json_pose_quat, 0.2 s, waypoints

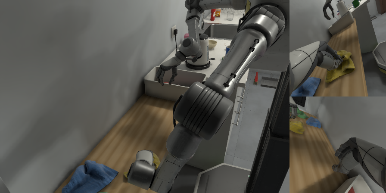R 479 -29 203, 13 11 -99, 77 61 17, 32, tips 15 27 134, 25 74 135, 6 75 136, -11 75 131. L 406 446 54, 9 -24 -97, -35 90 -26, 0, tips 20 -57 130, 27 -61 137, 5 -48 131, -11 -51 131. Camera 139 1014 818, 35 -77 -54, -92 -38 -6
{"right": {"position": [0.479, -0.029, 0.203], "rotation": [0.036, 0.434, 0.897, 0.077], "gripper": 0.032, "thumb": [0.015, 0.027, 0.134], "index": [0.025, 0.074, 0.135], "middle": [0.006, 0.075, 0.136], "ring": [-0.011, 0.075, 0.131]}, "left": {"position": [0.406, 0.446, 0.054], "rotation": [0.023, -0.183, 0.974, -0.129], "gripper": 0.000, "thumb": [0.020, -0.057, 0.130], "index": [0.027, -0.061, 0.137], "middle": [0.005, -0.048, 0.131], "ring": [-0.011, -0.051, 0.131]}}

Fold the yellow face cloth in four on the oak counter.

{"right": {"position": [0.480, -0.029, 0.203], "index": [0.025, 0.075, 0.135]}, "left": {"position": [0.406, 0.447, 0.055], "rotation": [0.023, -0.183, 0.974, -0.130], "thumb": [0.021, -0.076, 0.119], "index": [0.020, -0.037, 0.126], "middle": [0.006, -0.048, 0.131], "ring": [-0.011, -0.055, 0.131]}}
